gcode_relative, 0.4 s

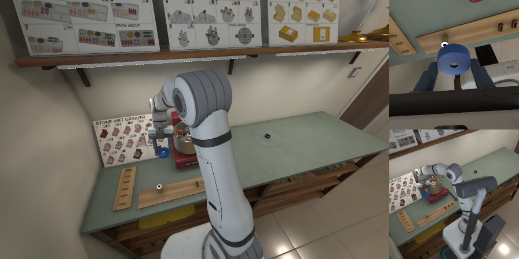R 476 155 239, -36 8 -93, -21 -98 -1, 56. Base. Camera 6 127 731, 75 -21 -63, -27 -96 0

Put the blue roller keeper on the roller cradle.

G91 G1 X65.9 Y-78.5 Z45.1 A0.0 B0.1 C5.9 S46.0
